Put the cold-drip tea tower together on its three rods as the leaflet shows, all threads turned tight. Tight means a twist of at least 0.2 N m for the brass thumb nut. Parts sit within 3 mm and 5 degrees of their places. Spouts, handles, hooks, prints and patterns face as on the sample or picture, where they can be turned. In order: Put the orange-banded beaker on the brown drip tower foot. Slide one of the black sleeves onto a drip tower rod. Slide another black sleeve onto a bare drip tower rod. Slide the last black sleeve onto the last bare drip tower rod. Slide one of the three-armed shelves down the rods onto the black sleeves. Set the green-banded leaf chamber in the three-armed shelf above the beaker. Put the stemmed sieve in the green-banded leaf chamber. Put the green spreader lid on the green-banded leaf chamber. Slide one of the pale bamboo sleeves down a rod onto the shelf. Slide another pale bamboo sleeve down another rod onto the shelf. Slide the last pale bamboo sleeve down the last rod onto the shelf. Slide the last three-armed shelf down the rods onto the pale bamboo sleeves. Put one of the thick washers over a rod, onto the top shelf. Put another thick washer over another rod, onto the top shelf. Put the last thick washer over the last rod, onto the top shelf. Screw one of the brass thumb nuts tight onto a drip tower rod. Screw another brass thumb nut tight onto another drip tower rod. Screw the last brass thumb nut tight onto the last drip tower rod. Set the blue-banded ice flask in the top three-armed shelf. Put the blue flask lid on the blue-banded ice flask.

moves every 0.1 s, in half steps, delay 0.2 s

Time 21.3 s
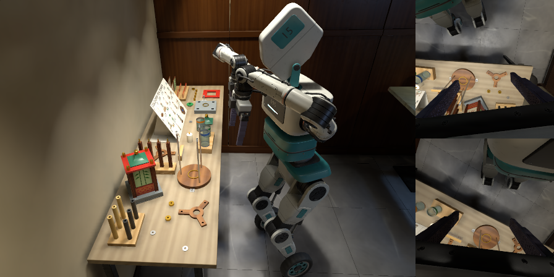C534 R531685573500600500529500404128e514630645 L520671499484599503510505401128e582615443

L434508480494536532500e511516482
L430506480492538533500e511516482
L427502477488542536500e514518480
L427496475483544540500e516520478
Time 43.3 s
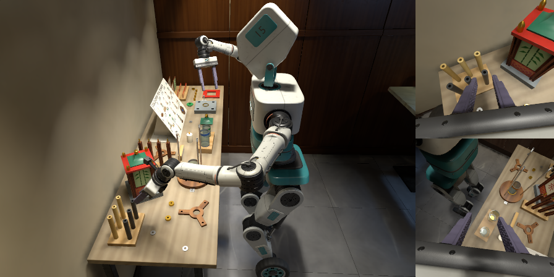C534 R497677628515587452405500470066e549648689 L417729469439577520531500595038e527665430

L468542511
L470536511
L481524507
L491512503
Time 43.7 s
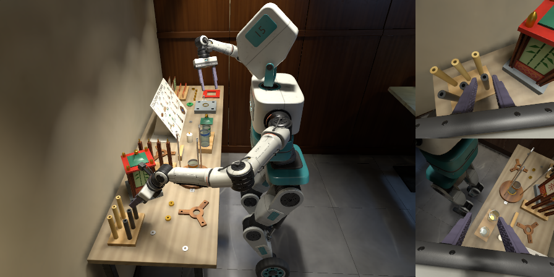C534 R497677628515587452405500469066e549648689 L410738471439577520531500595038e520669435

hold
L498500500
L498500500500500500471
hold
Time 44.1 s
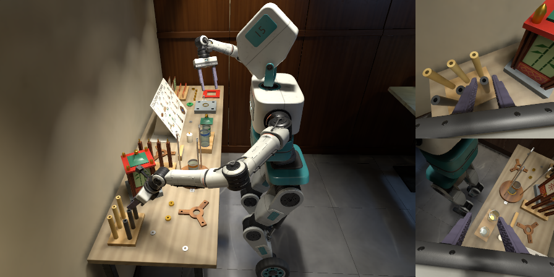C534 R497677628515587452405500469066e549648689 L408741472439577520531500595038e519670436

hold
hold
hold
hold
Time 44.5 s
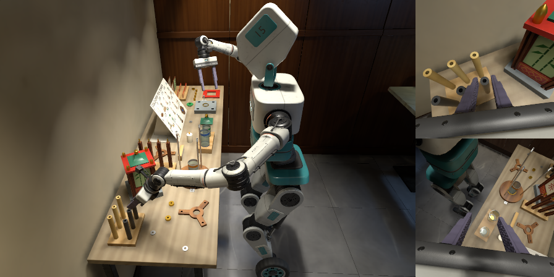C534 R497677628515587452405500469066e549648689 L408741471439577520531500595018e519670436

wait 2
L500484500
L500464500500502500500
L502444500500506500500e505474493
L502430500500510500500
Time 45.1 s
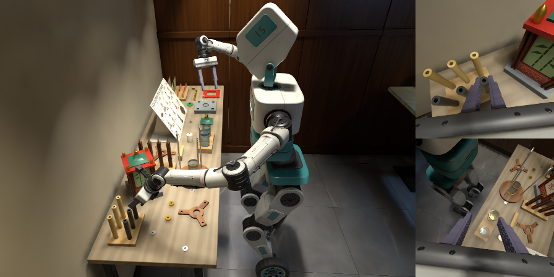C534 R496677627515587452405500469066e549648689 L408738472439577520531500595018e519669436

L503414505500520500500
L508402514500528500500
L514398523500534500500
L519400532500536500500
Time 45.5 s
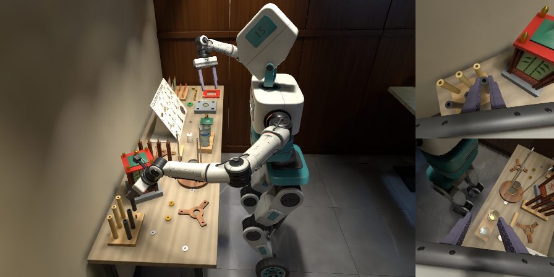C534 R496677628515587452405500469066e549648689 L409722472442577527542500591018e521663434

L525406545500536500500
L531414554500536500500
L540422564500536500500
L545432571500536498500
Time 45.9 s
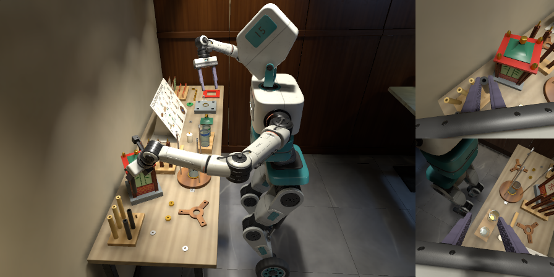C534 R496677627515587452405500469066e549648689 L414700480450576541564500577018e519658436

L549442580500534498500
L552450584500534500500e492476511
L554454585500532500500
L554456587500532500500
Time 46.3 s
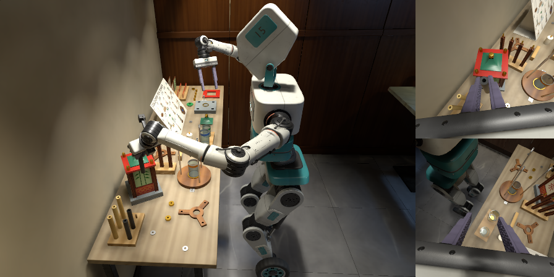C534 R496677628516587452405500469066e549648689 L424686497463577553582500557018e517653438

L554460587500532498500
L554458587500532498500
L556458587502530500500
L556458587502530500500
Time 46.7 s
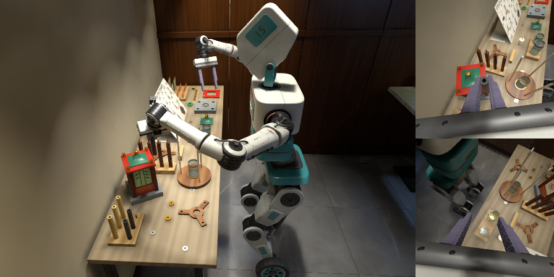C534 R496677628515587452405500469066e549648689 L435677515477577560593500536018e513649443

L554458585500530500500
L553458582500532500500
L548464573500528500500
L540472562502524498500e482482535
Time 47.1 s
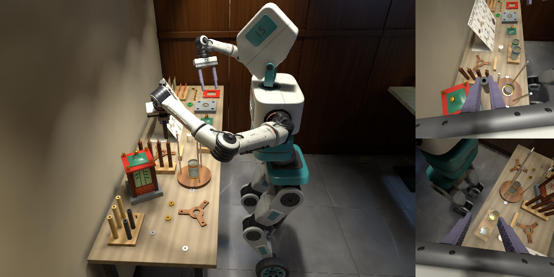C534 R496677627515587452405500469066e549648689 L448667534491577563599501513018e507645451

L525494541502518498500
L513514520500514500500
L505514507500508500500
hold
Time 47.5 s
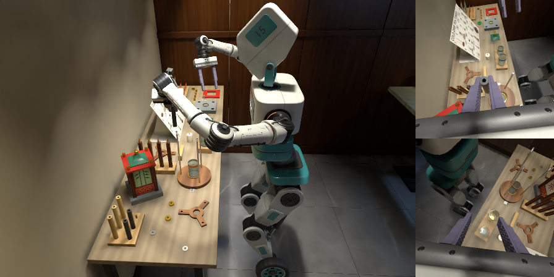C534 R497677628515587452405500469066e549648689 L455664546502577564600500496018e504643457

hold
L500516500
L498530498
L498528498
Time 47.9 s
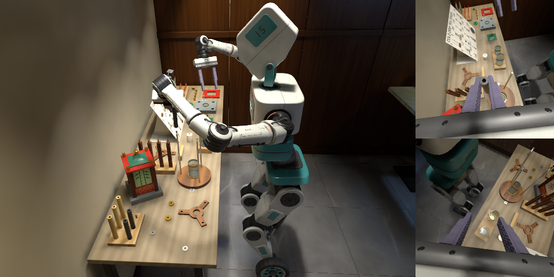C534 R497677628515587452405500469066e549648689 L455665546504577564600500494017e504644457

L500518500
L500514500
L500512500
L500508500
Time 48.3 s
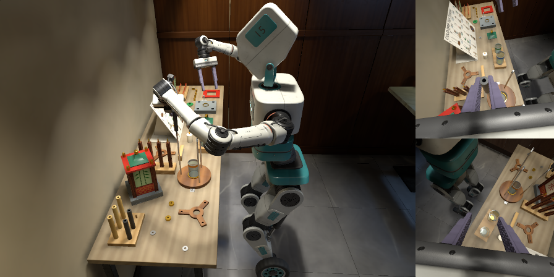C534 R496677628515587452405500469066e549648689 L455671546504577564600500494017e504647455

hold
hold
hold
L500520500
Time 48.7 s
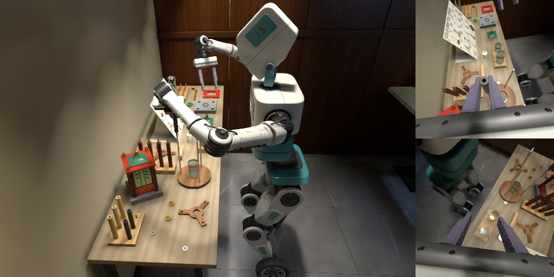C534 R497677628515587452405500469066e549648689 L455672546504577564600500494017e504647455

L500542500
L500556498
L500560500
L500562500
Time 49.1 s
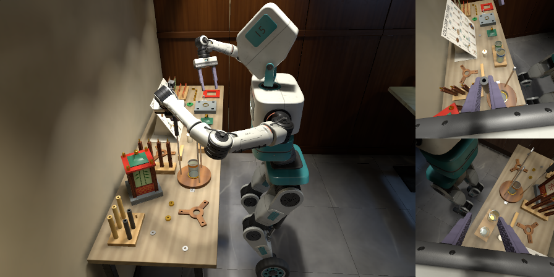C534 R496677628515587452405500469066e549648689 L455680546504577564600500494017e504651453

L500564500
L500564500e504524490
L498562498e503520492
L500562500
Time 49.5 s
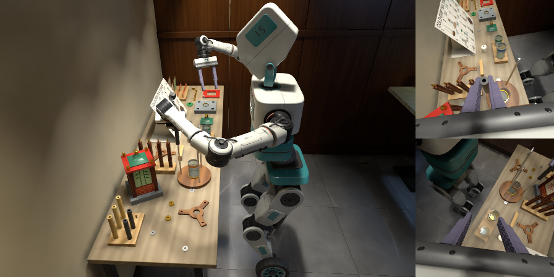C534 R496677628515587452405500469066e549648689 L455694546504577564600500494017e505657451

L500564500
L500562500
L500562500
L500562500
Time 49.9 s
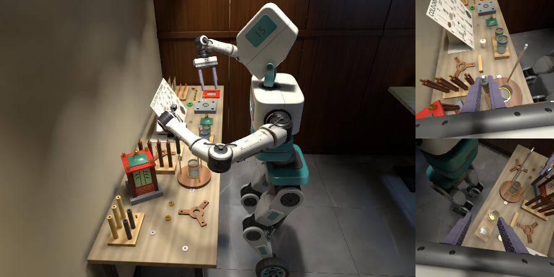C534 R497677628515587452405500469066e549648689 L455707546504577564600500494017e505663450

L500562498
L500562498
L498564500
L498562500
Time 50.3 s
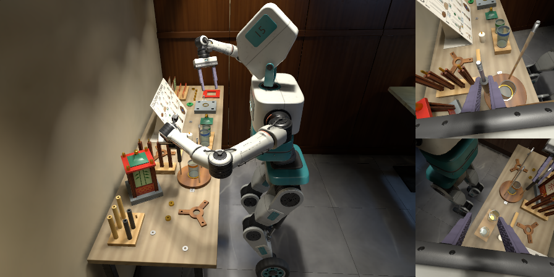C534 R497677628515587452405500469066e549648689 L455721546504577564600500494017e506669450

L500562500
L500560500e499522506
L500556500e499518506
L500540500
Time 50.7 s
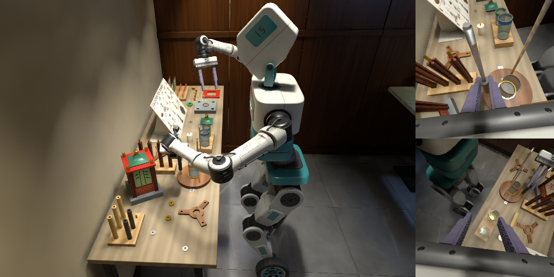C534 R497677628515587452405500469066e549648689 L455735546504577564600500494017e506675450

L500524500
L500510500
hold
hold
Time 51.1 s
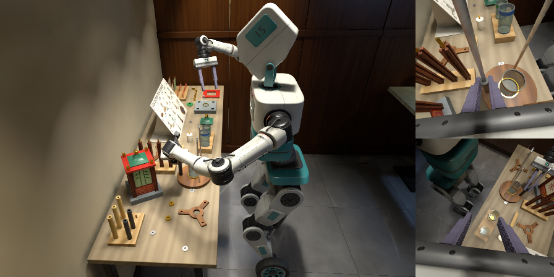C534 R497677628515587452405500469066e549648689 L455740546504576564600500494017e506677451

L500500500
hold
hold
hold
L500500500500500500516
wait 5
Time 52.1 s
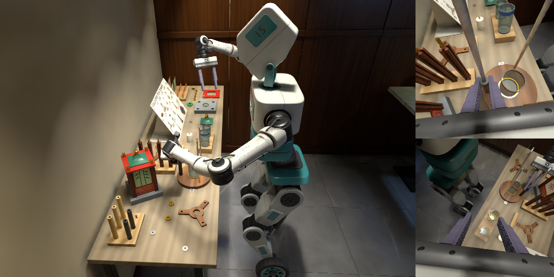C534 R496677628515587452405500469066e549648689 L455740546504577564600500494034e506677451

L499496496
L498488487
L498476477
L500464467
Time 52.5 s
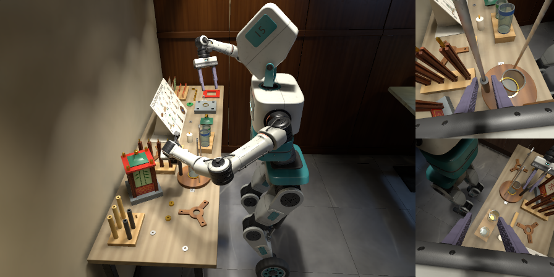C534 R496677628515587452405500469066e549648689 L455739545504577564600500494033e507677450

L498458465
L499464471500498500500
L497470473500494500500
L496468467500486500500
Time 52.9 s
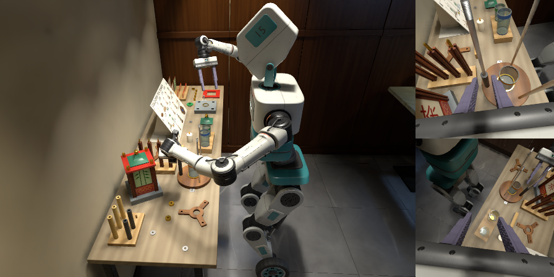C534 R497677627515587452405500469066e549648689 L455731538503577564600500495033e509673446

L491464458500476500500
L485462445500468500500
L481464436500466500500
L476474431500466498500
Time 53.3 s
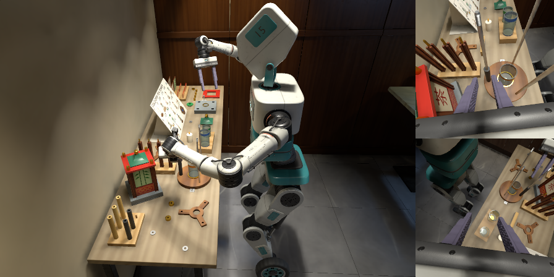C534 R497677628515587452405500469066e549648689 L453724529492577564599501512033e516669438

L468486427500466500504
L463500422500464500500
L461506420500464500500
L461510418500464500500e530492481
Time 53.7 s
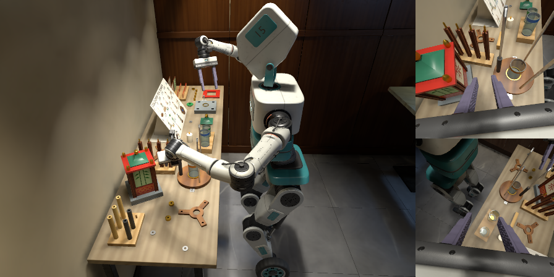C534 R496677628515587452405500469066e549648689 L446720513475577560593500538033e525667431

L460512418500464500500e525488484
L460510418500466500500e522496488
L460510418500466500500
L460510418498464500500
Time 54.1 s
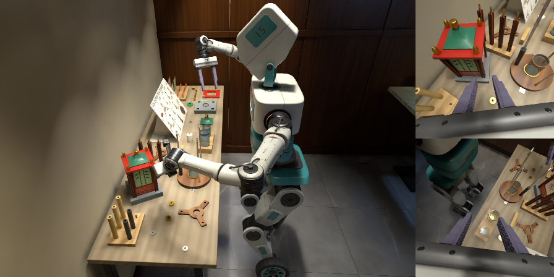C534 R497677628515587452405500469066e549648689 L438722495461576551579500561037e531666427

L460510418498464500500
L460510418500464500500
L462510416500464500500
L461510418500464500500
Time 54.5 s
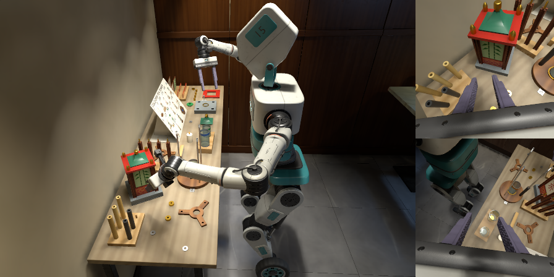C534 R496677628515587452405500469066e549648689 L429724477449577539560500580037e534666426

L463508422500466502500
L467508431498470502500
L475506445498476500500
L482504464500484500500
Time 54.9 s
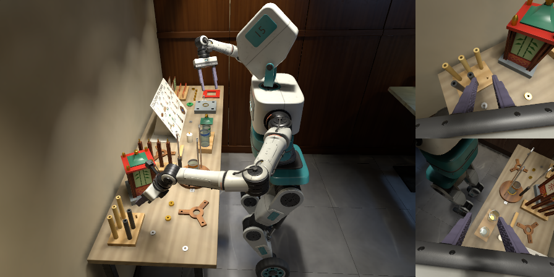C534 R496677628515587452405500469066e549648689 L421726459441577525538500592037e534667426

L489502480500492500500
hold
hold
hold
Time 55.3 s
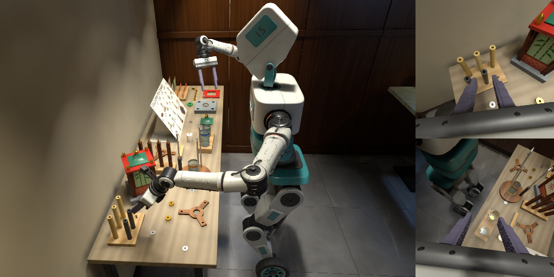C534 R496677628515587452405500469066e549648689 L418727454439577520531500595037e533667427

hold
L491510503
L483520505
L476532508500498500500e475504514
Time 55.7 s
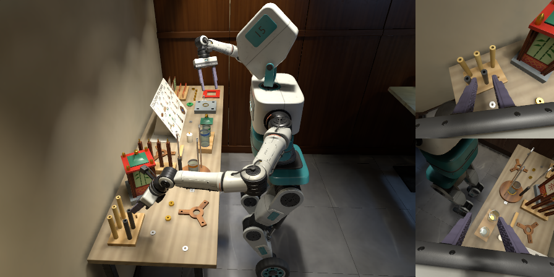C534 R497677628515587452405500469066e549648689 L418728454439577520531500595037e532667427

L472536509500498502500
L470536509
L472536507
L474530508
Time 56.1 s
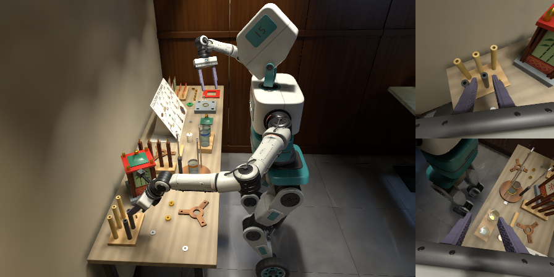C534 R497677628515587452405500469066e549648689 L412735456439576520531500595037e526669431

L481524507
L487514504
L494508501
L498502500
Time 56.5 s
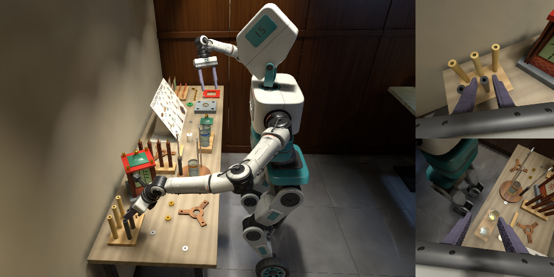C534 R496677628515587452405500469066e549648689 L408740458439576520531500595037e522672434

hold
L500498500500500500471
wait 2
L500500500
hold
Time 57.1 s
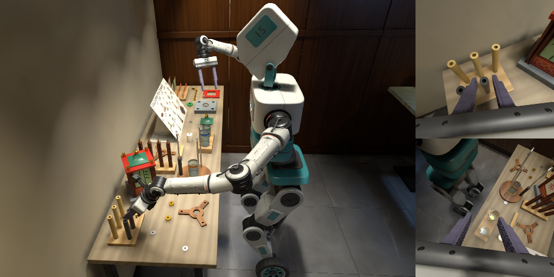C534 R496677628515587452405500469066e549648689 L407741458439576520531500595037e521672434

hold
hold
hold
L500484500
L500468500
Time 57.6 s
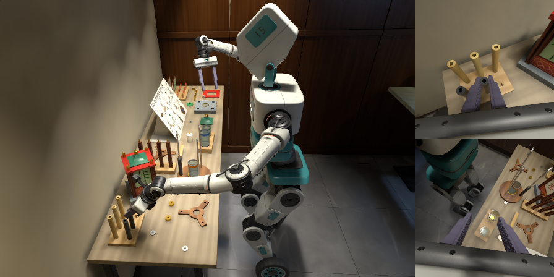C534 R497677628515587452405500469066e549648689 L407741458438576520531500595018e521672434

L500460500
L502458500500502500500
L505450505500510500500
L512444514500518500500
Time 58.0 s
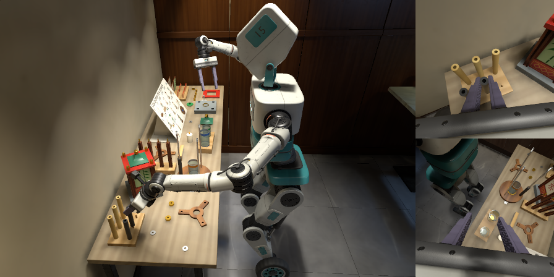C534 R497677628515587452405500469066e549648689 L407734458438576520531500595018e522669433

L529436531500526500500
L548432549500532500500
L560432561500534500500
L566438566500532498500
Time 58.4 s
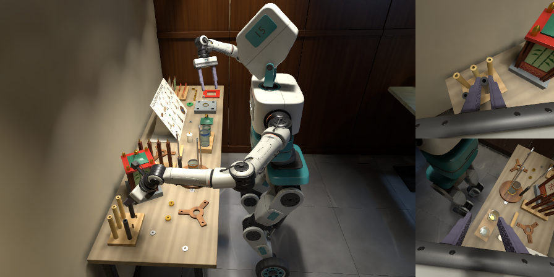C534 R496677627516587452405500469066e549648689 L412721463442576528545501589018e526666430

L569444569500532498500
L569444569500532498500e520480491
L569442569502534498500
L567442569502534498500
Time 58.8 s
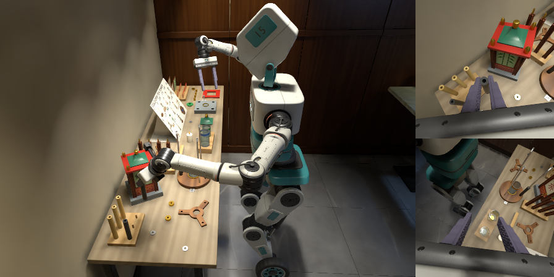C534 R496677628516587452405500469066e549648689 L426708477450577541565501576018e532662427

L567444569500532498500
L568442567500532500500
L570442567500532500500
L570442567500532498500
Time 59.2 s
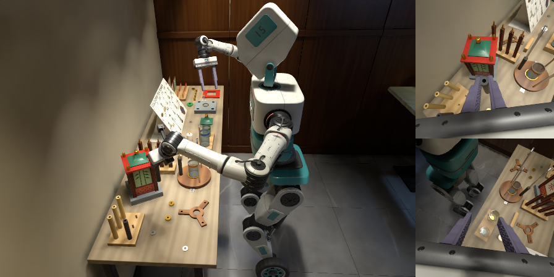C534 R496677627516587452405500469066e549648689 L441695492462577552581501558018e533659426

L568442567502532498500
L568442567502534500500
L568444567500534500500
L568442567500532498500e475474518
